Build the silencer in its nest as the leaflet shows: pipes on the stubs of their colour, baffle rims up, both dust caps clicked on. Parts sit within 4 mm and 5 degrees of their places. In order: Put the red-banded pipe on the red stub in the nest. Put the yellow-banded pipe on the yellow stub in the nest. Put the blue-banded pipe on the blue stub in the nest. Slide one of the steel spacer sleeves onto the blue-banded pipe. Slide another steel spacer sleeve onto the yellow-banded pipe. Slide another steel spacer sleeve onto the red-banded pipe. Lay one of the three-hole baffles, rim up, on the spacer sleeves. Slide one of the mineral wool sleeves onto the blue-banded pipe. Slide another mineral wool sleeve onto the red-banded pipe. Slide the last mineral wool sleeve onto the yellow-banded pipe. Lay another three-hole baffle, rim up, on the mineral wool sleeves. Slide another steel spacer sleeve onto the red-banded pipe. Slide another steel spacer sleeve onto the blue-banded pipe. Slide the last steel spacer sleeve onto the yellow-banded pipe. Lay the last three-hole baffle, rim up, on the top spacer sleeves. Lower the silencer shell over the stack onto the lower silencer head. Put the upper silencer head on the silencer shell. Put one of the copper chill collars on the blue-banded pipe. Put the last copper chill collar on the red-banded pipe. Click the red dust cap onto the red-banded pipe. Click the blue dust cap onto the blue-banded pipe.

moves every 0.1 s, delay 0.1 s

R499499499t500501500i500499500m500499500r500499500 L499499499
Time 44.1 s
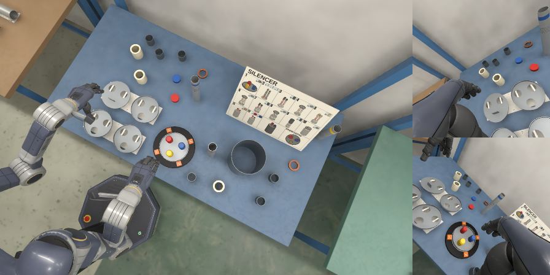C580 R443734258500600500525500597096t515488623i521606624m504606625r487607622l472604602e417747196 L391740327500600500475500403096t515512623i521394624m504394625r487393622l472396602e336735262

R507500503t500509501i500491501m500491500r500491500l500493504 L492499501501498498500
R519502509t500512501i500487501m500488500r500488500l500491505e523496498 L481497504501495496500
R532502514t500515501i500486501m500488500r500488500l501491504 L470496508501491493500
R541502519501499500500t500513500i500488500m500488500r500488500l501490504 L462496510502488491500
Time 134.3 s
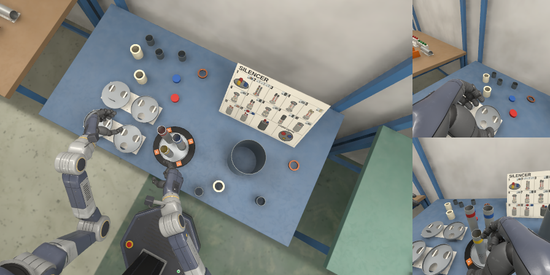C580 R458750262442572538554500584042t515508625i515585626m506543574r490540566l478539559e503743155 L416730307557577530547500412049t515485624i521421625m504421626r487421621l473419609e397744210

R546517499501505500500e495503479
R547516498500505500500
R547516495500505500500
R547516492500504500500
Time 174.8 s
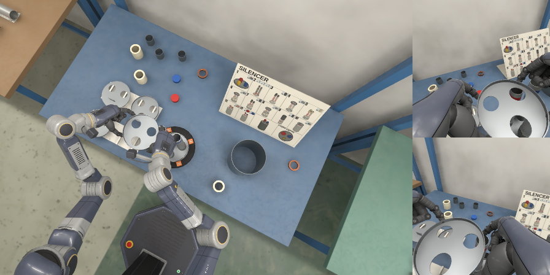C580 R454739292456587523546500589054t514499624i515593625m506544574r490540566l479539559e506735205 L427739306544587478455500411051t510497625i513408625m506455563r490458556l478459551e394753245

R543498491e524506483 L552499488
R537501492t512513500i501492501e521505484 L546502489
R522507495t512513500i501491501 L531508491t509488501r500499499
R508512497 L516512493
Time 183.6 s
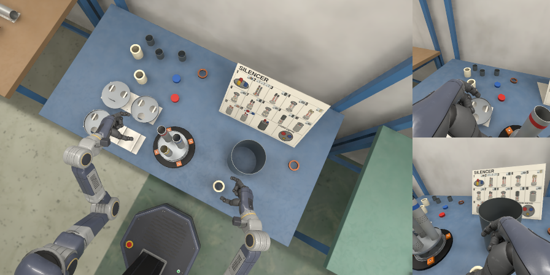C580 R524764244438571533546499589051t515502625i515591626m506544574r490540566l479539560e517768143 L422745306558580514521502402058t515503624i515404625m506457574r490460566l479461559e398767225

R506548494500500501500 L487471499500485497500
R503546496 L489474498499486497500
R502536496 L492479498500489498500
R502525497 L494486498500493499500
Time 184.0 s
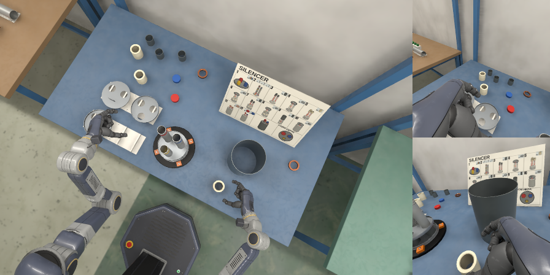C580 R527785242436569533546500589051t515502625i515591626m506544574r490540566l479539560e507773140 L418732306557577528543500410058t515503624i515404625m506457574r490460566l479461559e401763232

R501513498 L496493498500497499500
hold
L499499500500500500500
hold
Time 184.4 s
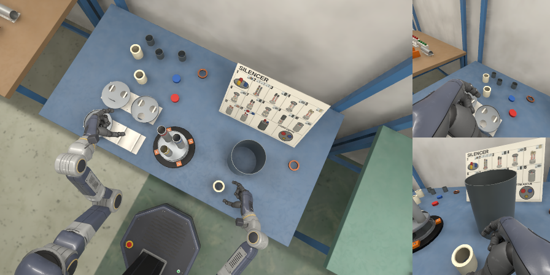C580 R527790241436570533546500589051t515502625i515591626m506544574r490540566l479539560e504774140 L416730306557576530547500412058t515503624i515404625m506457574r490460566l479461559e402761234

L500500499
hold
hold
R499499500
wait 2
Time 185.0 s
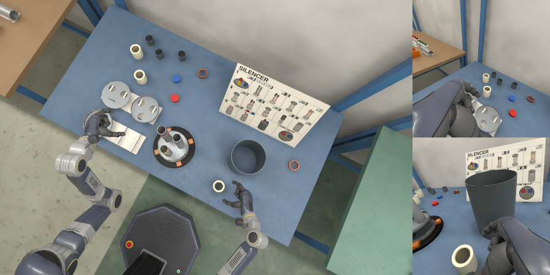C580 R527789241436570533546500589051t515502625i515591626m506544574r490540566l479539560e504774140 L416730306557577530547500412058t515503624i515404625m506457574r490460566l479461559e402761234

hold
R491508503
R484516507
R480519509
R481519508
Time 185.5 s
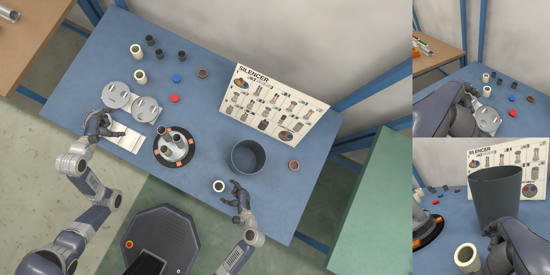C580 R524793243436570533546500589051t515502625i515591626m506544574r490540566l479539560e502774140 L416730306557577530547500412058t515503624i515404625m506457574r490460566l479461559e402761234

R484516506
R488511505
R494505503
R498501500
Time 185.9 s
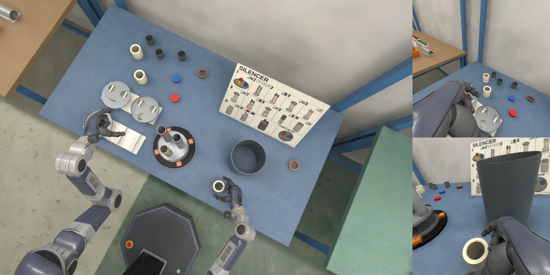C580 R517800247436570533546500589051t515502625i515591626m506544574r490540566l479539560e497775141 L416730306557577530547500412058t515503624i515404625m506457574r490460566l479461559e402761234

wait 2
Rt500502500i500497500
Rt500510500i500490500
Ri500490500
Rt500509500i500490500
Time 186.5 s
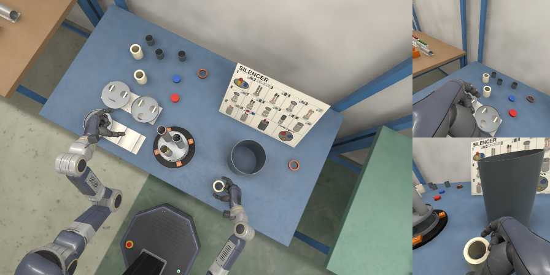C580 R516801247436570533546500589046t515505625i515587626m506544574r490540566l479539560e497775141 L416730306557577530547500412058t515503624i515404625m506457574r490460566l479461559e402761234

Rt500509500
Rt500508500i500495500
Rt500498499
Rt500502499i500491499m500500499r500500499l500500499
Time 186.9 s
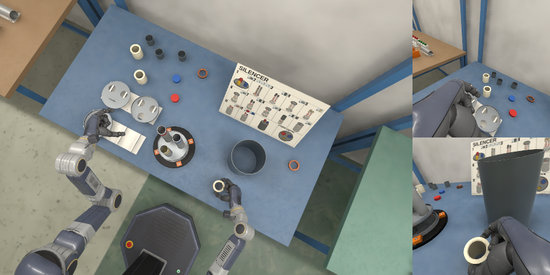C580 R516801247436570533546500589031t515515625i515579626m506544574r490540566l479539560e497775141 L416730306557577530547500412058t515503624i515404625m506457574r490460566l479461559e402761234

Rt500508499i501486498m500500497r500500497l501500497
Rt501513499i501487498
Rt501518498i501486498m500500497r500500497l501500497
Ri501486497m500500497r500500497l501500497
